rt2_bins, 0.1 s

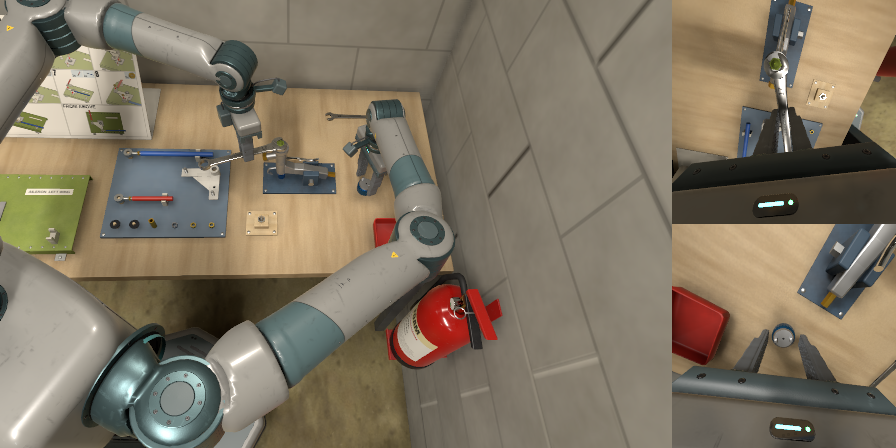R 745 -244 37, 0 0 -100, 62 78 0, 56. L 588 22 163, 0 0 -100, -62 -79 0, 18. Base. Camera 104 -372 993, 45 13 -88, 46 -88 10

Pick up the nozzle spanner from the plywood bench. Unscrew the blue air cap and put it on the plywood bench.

0 128 128 145 128 128 119 143 126 124 128 128 128 141 255 128 128 128
